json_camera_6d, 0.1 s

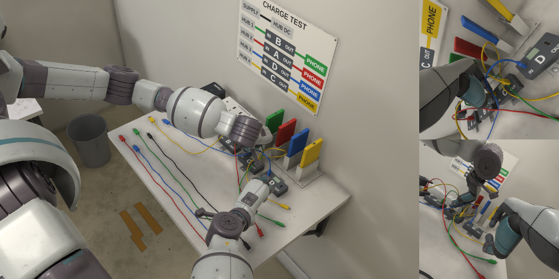R 158 180 1180, 36 23 90, 51 -86 2, 10, tips 24 37 134, 26 80 135, 9 54 93. L 138 31 1375, -33 36 87, -80 39 -46, 0, tips 24 -43 153, 25 -71 154, 9 -54 83. Base. Camera 1882, 0 -69 -73
{"right": {"position": [0.158, 0.180, 1.180], "rotation": [-0.779, -0.459, 0.428, 0.515, -0.857, 0.017], "gripper": 0.010, "thumb": [0.024, 0.037, 0.134], "index": [0.026, 0.080, 0.135], "middle": [0.009, 0.054, 0.093]}, "left": {"position": [0.138, 0.031, 1.375], "rotation": [0.503, 0.848, -0.166, -0.801, 0.385, -0.459], "gripper": 0.000, "thumb": [0.024, -0.043, 0.153], "index": [0.025, -0.071, 0.154], "middle": [0.009, -0.054, 0.083]}, "base": [0.000, 0.000, 0.000]}

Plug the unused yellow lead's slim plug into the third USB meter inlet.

{"right": {"position": [0.159, 0.179, 1.180], "rotation": [-0.779, -0.459, 0.427, 0.515, -0.857, 0.017], "gripper": 0.010, "thumb": [0.024, 0.036, 0.134], "index": [0.026, 0.080, 0.135], "middle": [0.009, 0.054, 0.093]}, "left": {"position": [0.138, 0.034, 1.378], "rotation": [0.516, 0.842, -0.160, -0.790, 0.395, -0.468], "gripper": 0.000, "thumb": [0.027, -0.058, 0.149], "index": [0.027, -0.056, 0.149], "middle": [0.009, -0.054, 0.083]}, "base": [0.000, 0.000, 0.000]}
